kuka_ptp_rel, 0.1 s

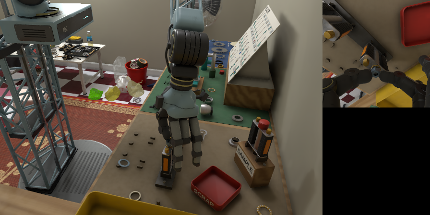R joints -10 71 -60 102 65 53 -21, 596 -369 891, -13 -11 -99, 56 -83 2, 12, tips 0 -20 158, 30 95 176, 0 16 160, -30 96 176. Torso joints 620. Base. Camera 634 -916 1359, -10 84 -54, 99 12 0

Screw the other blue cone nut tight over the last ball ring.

PTP_REL {A1 0.94, A2 -0.97, A3 1.16, A4 0.06, A5 -0.34, A6 -0.46, A7 -9.03}
GRIP(14.0)
